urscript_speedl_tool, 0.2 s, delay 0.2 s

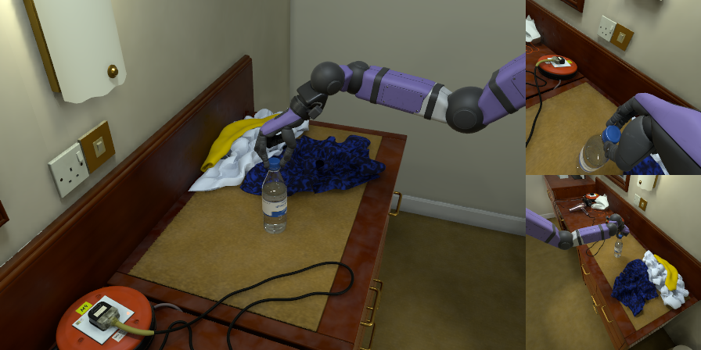R 12 609 921, -3 98 -21, -99 0 17, 22, tips 12 30 121, 24 65 123, 6 69 123, -8 28 64, -17 31 56. Base. Camera 823, -2 57 82, 100 3 0

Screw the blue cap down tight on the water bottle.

speedl(in_tool([0.001, 0.002, 0.003, -0.08, 0.01, 0.30]), a=5)
rq_move(237)
set_thumb([0.000, 0.000, 0.000])
set_index([0.000, 0.000, 0.000])
set_middle([0.000, 0.000, 0.000])
set_ring([0.000, 0.000, 0.000])
set_little([0.000, 0.000, 0.000])
set_base([0.000, 0.000, 0.00])
